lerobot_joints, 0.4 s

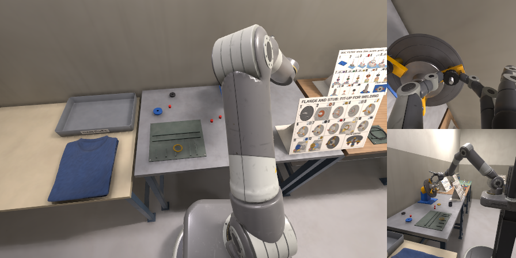R joints -19 42 -50 103 111 57 -109, 824 -150 1173, 91 10 -41, 42 -35 84, 35, tips 0 -31 176, 30 118 163, 0 28 178, -30 122 159. Torso joints 833. Base. Head 0 54. Camera 13 157 1693, 59 0 -81, 0 -100 0
{"j1.pos": -18.5, "j2.pos": 41.9, "j3.pos": -50.4, "j4.pos": 103.0, "j5.pos": 111.4, "j6.pos": 56.9, "j7.pos": -108.7, "grip.pos": 23, "thumb_x.pos": 0.0, "thumb_y.pos": -30.6, "thumb_z.pos": 176.1, "index_x.pos": 30.3, "index_y.pos": 118.2, "index_z.pos": 162.7, "middle_x.pos": 0.0, "middle_y.pos": 27.6, "middle_z.pos": 178.0, "ring_x.pos": -30.3, "ring_y.pos": 122.1, "ring_z.pos": 159.4, "t1.pos": 833.5, "forward.pos": 0.0, "left.pos": 0.0, "turn_left.pos": 0.0, "pan.pos": -0.1, "tilt.pos": 53.9}

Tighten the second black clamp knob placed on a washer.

{"j1.pos": -14.3, "j2.pos": 39.4, "j3.pos": -44.9, "j4.pos": 102.8, "j5.pos": 110.7, "j6.pos": 53.7, "j7.pos": -74.8, "grip.pos": 12, "thumb_x.pos": 0.0, "thumb_y.pos": -21.0, "thumb_z.pos": 172.9, "index_x.pos": 30.3, "index_y.pos": 105.8, "index_z.pos": 170.8, "middle_x.pos": 0.0, "middle_y.pos": 12.6, "middle_z.pos": 173.8, "ring_x.pos": -30.3, "ring_y.pos": 108.2, "ring_z.pos": 170.2, "t1.pos": 833.3, "forward.pos": 0.0, "left.pos": 0.0, "turn_left.pos": 0.0, "pan.pos": 0.0, "tilt.pos": 53.8}
